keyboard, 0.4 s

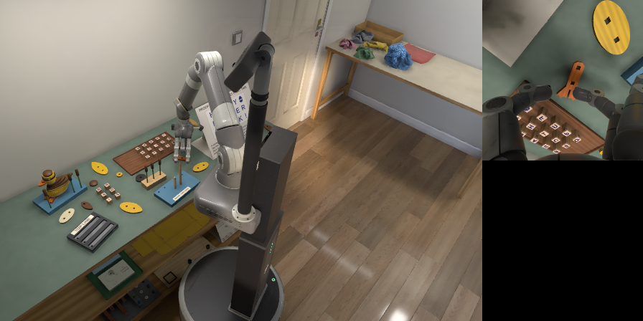R -200 1322 1542, 0 100 -3, 0 -3 -100, 32, tips 0 -29 158, 30 122 159, 0 27 160, -30 125 157. Base. Camera 2202, 6 67 74, 100 -8 0

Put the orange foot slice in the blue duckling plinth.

> f5 x1
